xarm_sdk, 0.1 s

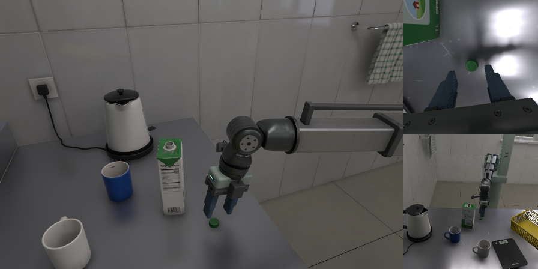R 211 898 53, 4 23 -97, 12 -97 -23, 49. Camera -221 1073 539, 83 -26 -50, -30 -95 -1
arm.set_servo_cartesian([211.0, 897.8, 53.5, -166.9, -3.8, 6.4])
arm.set_gripper_position(442)

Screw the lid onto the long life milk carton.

arm.set_servo_cartesian([212.5, 904.3, 37.6, -174.2, -1.4, 6.7])
